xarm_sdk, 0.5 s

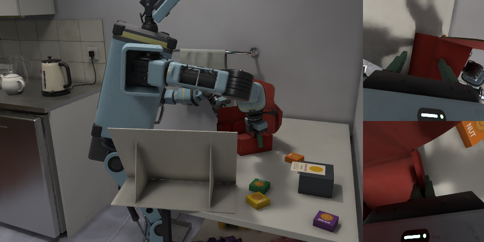R 519 -143 42, 21 3 -98, 21 -98 1, 9. L 465 130 70, 38 -77 -51, 11 -51 86, 80. Base. Camera -4 -1497 641, 12 94 -32, 99 -14 -3
right.set_servo_cartesian([518.8, -143.1, 41.8, 179.3, -12.1, 12.3])
right.set_gripper_position(67)
left.set_servo_cartesian([465.1, 129.5, 70.4, 120.7, -6.0, 22.4])
left.set_gripper_position(620)
base.move(0.0, 0.0, 0.0)

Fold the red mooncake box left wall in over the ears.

right.set_servo_cartesian([518.7, -142.8, 41.0, 178.6, -11.7, 12.5])
right.set_gripper_position(1)
left.set_servo_cartesian([475.0, 81.7, 78.9, 135.9, -8.7, 20.0])
left.set_gripper_position(482)
base.move(0.1, 0.0, 0.0)
